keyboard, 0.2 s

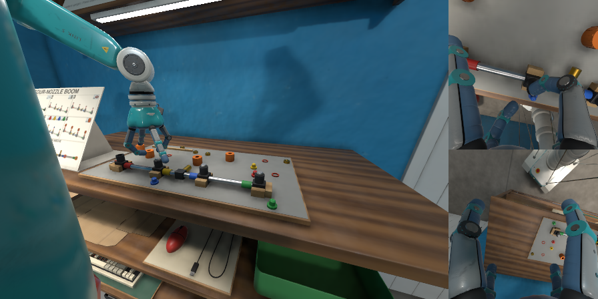R 264 -133 124, 0 100 0, -68 0 73, 126, tips 0 -73 123, 72 0 123, 0 72 123, -72 0 123. L -203 147 392, 0 100 0, 72 0 70, 25, tips 0 19 112, 94 0 111, 0 -19 111, -92 0 112. Base. Head 47 19. Camera 227, 0 33 95, 100 0 0

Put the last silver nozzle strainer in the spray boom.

L> a37 r3 w11 q4 x1 index 1 0 -1 ring 1 0 1
